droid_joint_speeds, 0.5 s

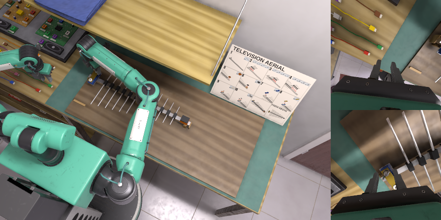R joints 87 -12 -86 68 -94 93 100, 546 213 93, 0 0 -100, -35 -94 0, 40. L joints 87 87 -81 136 -87 93 -112, 371 384 120, 2 0 -100, 33 -95 1, 28. Torso joints 565. Base. Camera 8 -413 1343, 37 15 -92, 45 -89 4

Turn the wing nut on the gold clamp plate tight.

[0.03, 0.00, -0.04, 0.00, 0.04, -0.03, -2.06, 0.64, 0.00, 0.00, 0.00, 0.00, 0.00, 0.00, 0.00, 0.75, 0.001, 0.000, 0.000, 0.000]
